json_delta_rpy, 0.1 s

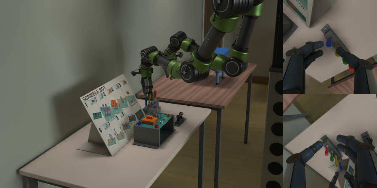R 539 -299 953, 0 0 -100, -87 49 0, 30, tips 0 -24 146, 12 23 146, -12 23 147. L 605 -108 907, 0 0 -100, 71 -71 0, 28, tips 0 23 145, 12 -22 146, -12 -22 147. Base. Camera -260 1708 1579, 42 -85 -32, -90 -43 -2

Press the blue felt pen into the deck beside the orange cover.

{"left": {"position": {"x": 0.1, "y": 1.0, "z": -4.3}}}
